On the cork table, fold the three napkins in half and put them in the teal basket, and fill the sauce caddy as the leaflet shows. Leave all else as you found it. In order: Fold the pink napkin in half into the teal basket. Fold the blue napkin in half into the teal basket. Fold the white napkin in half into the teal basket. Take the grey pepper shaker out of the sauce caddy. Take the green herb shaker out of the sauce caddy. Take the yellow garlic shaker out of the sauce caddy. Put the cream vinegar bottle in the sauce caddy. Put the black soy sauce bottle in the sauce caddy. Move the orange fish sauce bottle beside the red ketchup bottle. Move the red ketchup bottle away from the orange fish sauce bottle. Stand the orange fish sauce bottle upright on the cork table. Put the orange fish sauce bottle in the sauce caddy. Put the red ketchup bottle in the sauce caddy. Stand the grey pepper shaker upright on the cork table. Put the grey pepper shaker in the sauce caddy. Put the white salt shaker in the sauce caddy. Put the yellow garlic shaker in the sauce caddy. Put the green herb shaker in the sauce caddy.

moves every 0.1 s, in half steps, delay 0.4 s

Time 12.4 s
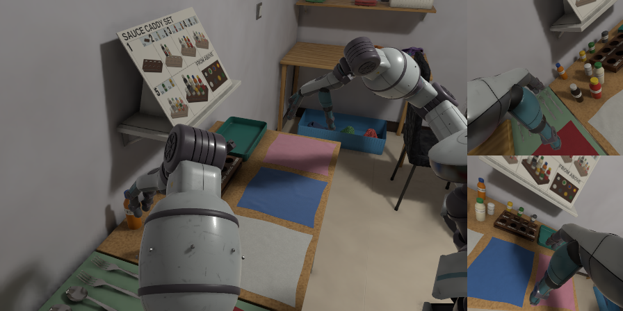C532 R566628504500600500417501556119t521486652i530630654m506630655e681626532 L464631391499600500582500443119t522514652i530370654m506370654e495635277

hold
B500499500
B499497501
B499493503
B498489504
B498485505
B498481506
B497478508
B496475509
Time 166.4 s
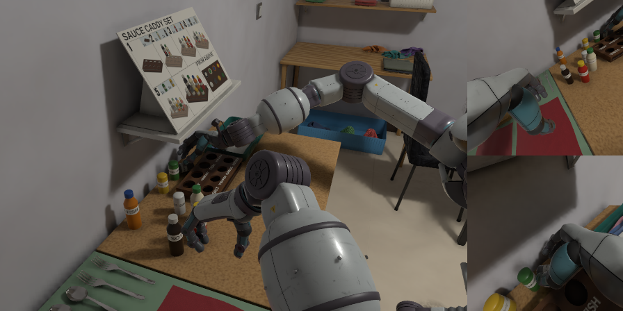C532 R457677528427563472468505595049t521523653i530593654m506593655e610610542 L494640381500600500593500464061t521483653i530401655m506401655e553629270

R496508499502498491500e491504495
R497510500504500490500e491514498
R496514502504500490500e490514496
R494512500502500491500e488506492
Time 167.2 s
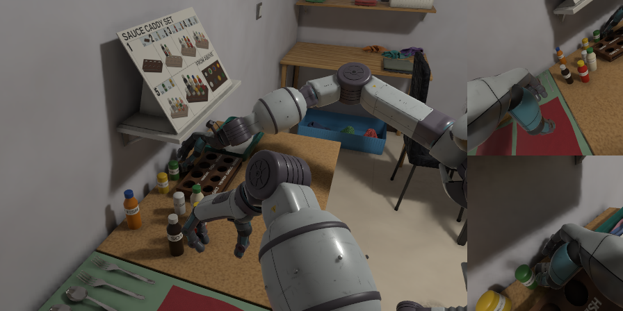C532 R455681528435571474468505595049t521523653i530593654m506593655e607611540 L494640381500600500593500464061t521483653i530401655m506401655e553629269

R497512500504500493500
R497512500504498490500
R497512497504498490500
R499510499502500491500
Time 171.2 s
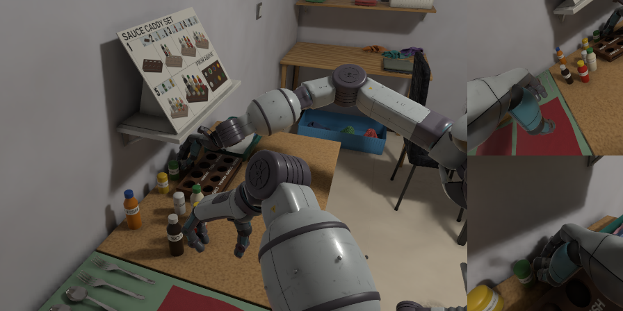C532 R455682528439576480468500595030t521532653i530581654m506585654e603611537 L494640381500600500593500464061t521483653i530401655m506401655e553630270

R504486504492500517500
R504484501494500516500
R506484503495500517500
R506482503495500517500e518514516
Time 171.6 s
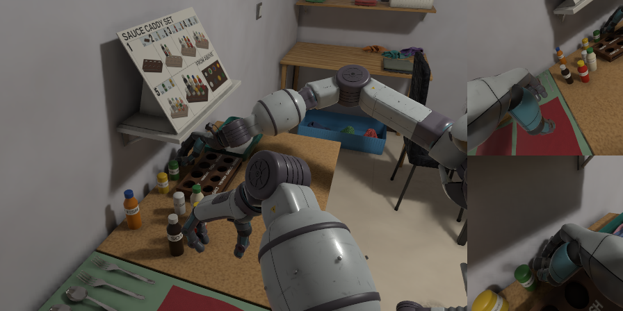C532 R455679528430568477468500595030t521533653i529581654m506585654e608614542 L494640381500600500593500464061t521483653i530401655m506401655e553630270

R504482501494500516500e519510515
R504478501494500516500
R507480501494500516500
R506476503495498517500
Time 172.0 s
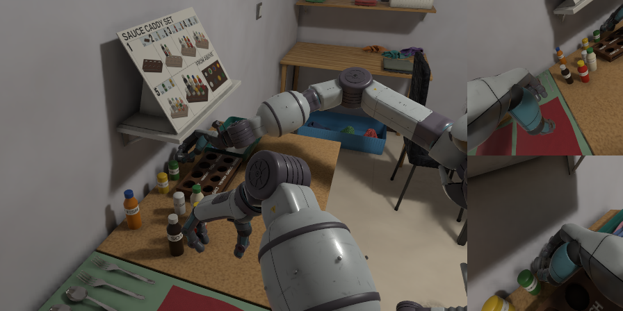C532 R456676529424559475468499595030t521533653i529581654m506585654e612617545 L494640381500600500593500464061t521483653i530401655m506401655e553629270

R506476505495500517500
R506476503494500516500
R506478500495500514500
R504482501496500513500
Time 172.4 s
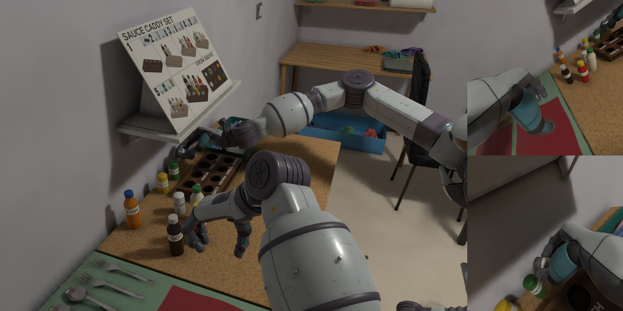C532 R457670529417548472468499595030t521533653i529581654m506585654e616620549 L494640381500600500593500464061t521483653i530401655m506401655e553629270

R503488500498498509500
R501492501497498506500
hold
hold
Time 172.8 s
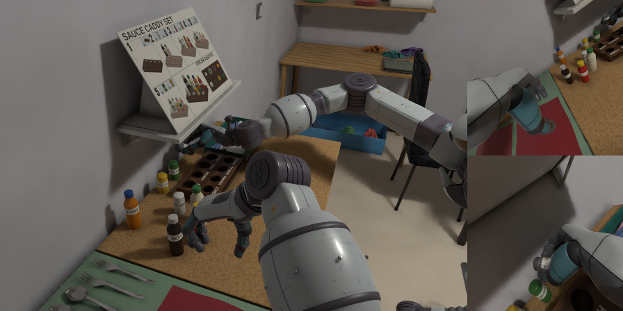C532 R458666529413540471468499595030t521533653i529581654m506585654e619624551 L494640381500600500593500464061t521483653i530401655m506401655e553629270

hold
R507498495
R518498489
R533496481501500496500e519486509
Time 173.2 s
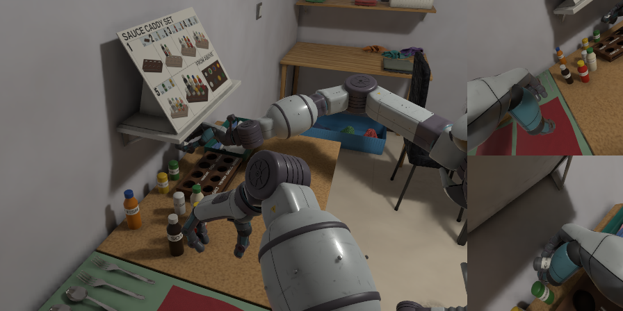C532 R458665529412538470467500595030t521533653i529581654m506585654e620625552 L494640381500600500593500464061t521483653i530401655m506401655e553629270

R547494472503500494500e527474511
R560492463503498494500e533474514
R569492460502498491500
R572494460502498491500
R570492458502498491500
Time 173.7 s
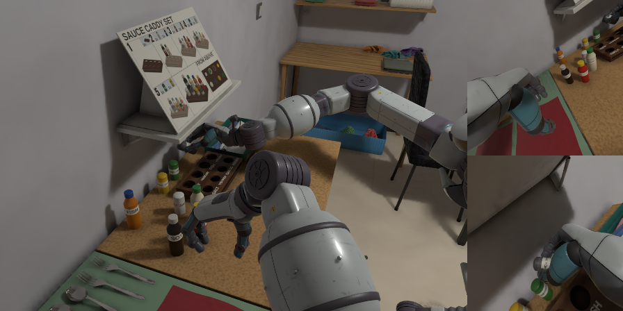C532 R463665527413539470468500595030t521533653i529581654m506585654e624623554 L494640381500600500593500464061t521483653i530401655m506401655e553630270

R567496453502496491500e536476511
R563496449504496490500
R555498442505494488500
R547502440505492488500
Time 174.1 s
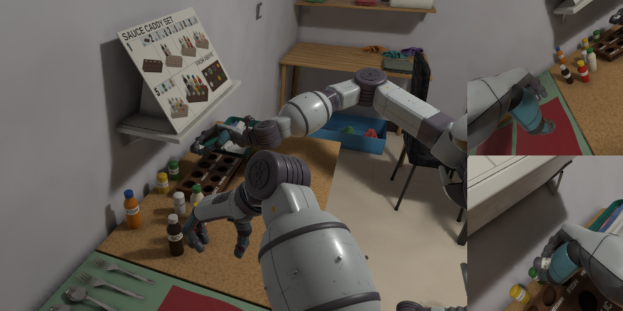C532 R479663518416545470467500594030t521533653i529581654m506585654e632619557 L494640381500600500593500464061t521483653i530401655m506401655e553630270

R538504434506490487500e498472493
R530508428506490484500
R526508421508488485500
R523508418508488485500
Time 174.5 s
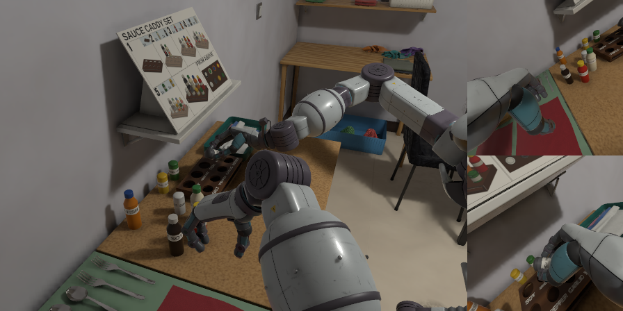C532 R491663506420551469463499593030t521533653i529581654m506585654e636615558 L494640381500600500593500464061t521483653i530401655m506401655e553629270

R522510420508488485500e469474480
R520508421508488485500e465466473
R522508420508488485500e465468473
R522510420508488485500e462472471
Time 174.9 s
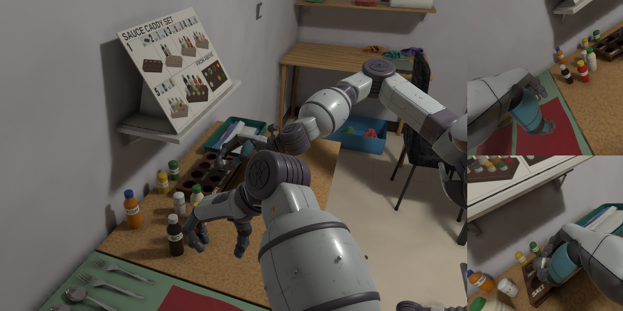C532 R496665493426559466457498590030t521533653i529581654m506585654e632610555 L494640381500600500593500464061t521483653i530401655m506401655e553630270

R522510420506488487500e462474471
R522510420506488487500e459472465
R522508420508488485500e457470461
R522510420508488485500e457472461
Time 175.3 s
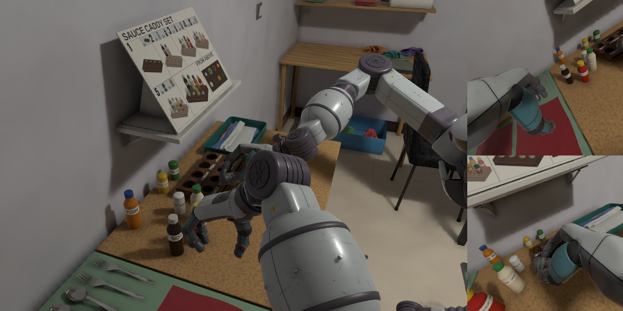C532 R502667474437569464449498586030t521533653i529581654m506585654e625604550 L494640381500600500593500464061t521483653i530401655m506401655e553629270

R520512421508488485500e455472457
R519516423506490487500
R515528427507490490500t501516496i500488497m500493498
R509540433505490491500
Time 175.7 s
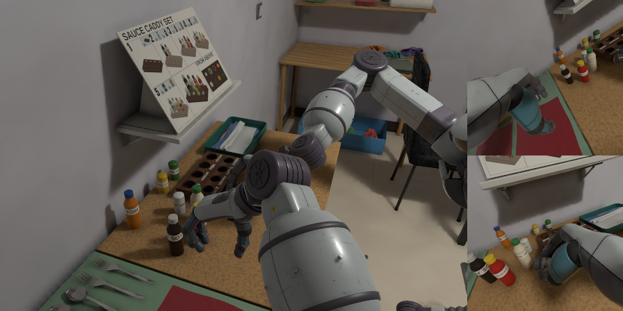C532 R506669460445575463443499582030t521533653i529581654m506585654e616598543 L494640381500600500593500464061t521483653i530401655m506401655e553630270

R506548443504492493500e451508461
R503546455503494494500
R503534467503496497500
R502520480503496497500
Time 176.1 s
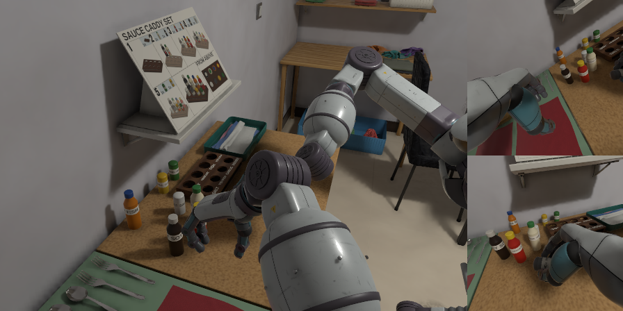C532 R510674444454581463437499578030t521533653i529581654m505585654e606597534 L494640381500600500593500464061t521483653i530401655m506401655e553630270

R502508491501498499500
hold
hold
hold
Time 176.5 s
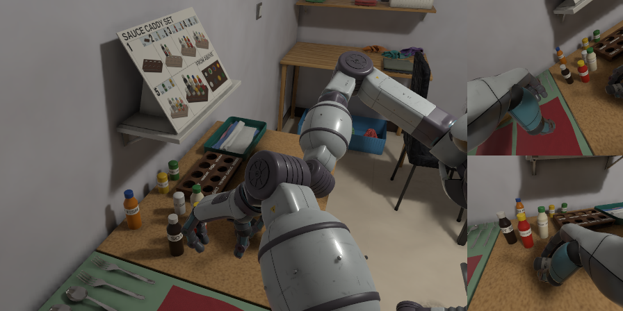C532 R511683436458583464434500575030t521533653i529581654m505584654e599598529 L494640381500600500593500464061t521483653i530401655m506401655e553629270

hold
R500502500
R500506500
R500508500
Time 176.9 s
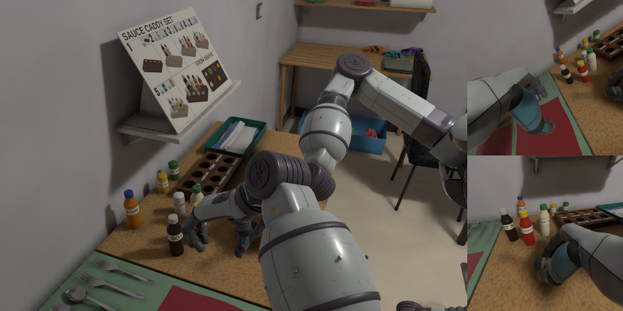C532 R511683435459584464434500575030t521533653i529581654m505584654e599599529 L494640381500600500593500464061t521483653i530401655m506401655e553629270

R500508500
R500506500
R500506500
R500506500
R500508500
